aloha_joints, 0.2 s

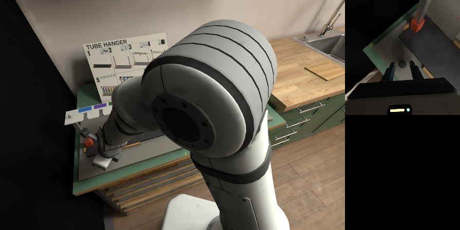R joints -71 21 125 33 13 132, 204 488 42, 2 42 -91, 100 -4 0, 41. Torso joints 455. Base. Head 14 49. Camera -1 169 623, 64 16 -75, 24 -97 0
[-1.233, 0.358, 2.178, 0.581, 0.218, 2.302, 0.37, 0.455, 0.000, 0.000, 0.000, 0.247, 0.855]

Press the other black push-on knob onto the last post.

[-1.235, 0.382, 2.173, 0.631, 0.200, 2.252, 0.37, 0.455, 0.000, 0.000, 0.000, 0.247, 0.855]
